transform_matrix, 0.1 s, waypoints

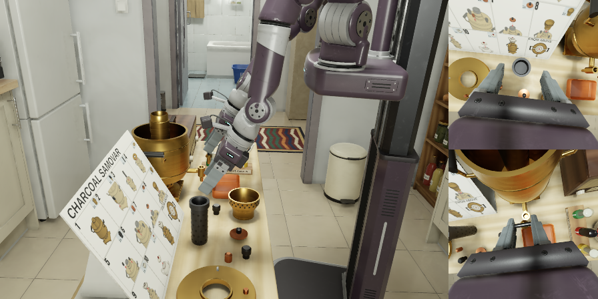R 414 179 175, 51 12 -86, 22 -98 0, 33. L 348 419 185, 52 7 -85, 13 -99 0, 76. Base. Camera 122 1208 608, 21 -90 -38, -97 -24 2
right matrix: 0.834 0.222 0.505 0.414 0.188 -0.975 0.116 0.179 0.518 -0.002 -0.855 0.175; gripper: 0.033
left matrix: 0.841 0.135 0.524 0.348 0.116 -0.991 0.068 0.419 0.529 0.003 -0.849 0.185; gripper: 0.076
base: 0.000 0.000 0.000

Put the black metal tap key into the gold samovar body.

right matrix: 0.836 0.232 0.497 0.416 0.202 -0.973 0.116 0.180 0.511 0.004 -0.860 0.175; gripper: 0.000
left matrix: 0.840 0.142 0.524 0.349 0.127 -0.990 0.065 0.419 0.528 0.012 -0.849 0.184
